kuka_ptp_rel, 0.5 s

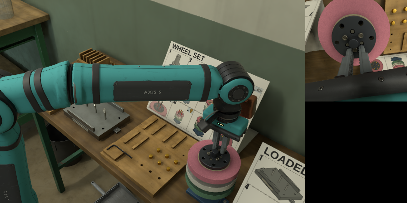R joints 57 2 92 0 85 -45, 399 -523 1009, 0 -1 -100, 21 98 -1, 13. Base. Camera -211 -608 1644, 70 34 -62, 44 -90 0

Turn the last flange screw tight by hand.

PTP_REL {A1 0.02, A2 -0.14, A3 0.25, A4 0.07, A5 -0.28, A6 -5.70}
GRIP(8.3)
